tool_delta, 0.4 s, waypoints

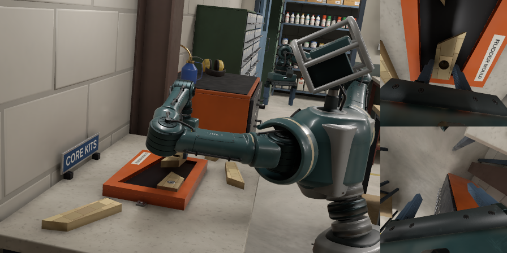R 400 326 1844, 0 100 0, -94 0 -34, 110. L 1 444 1389, -1 100 -1, -95 0 31, 45. Base. Camera 509, 2 24 97, 100 -10 0

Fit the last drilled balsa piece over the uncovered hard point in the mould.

R500500500 L499500509500500500494 B500500500
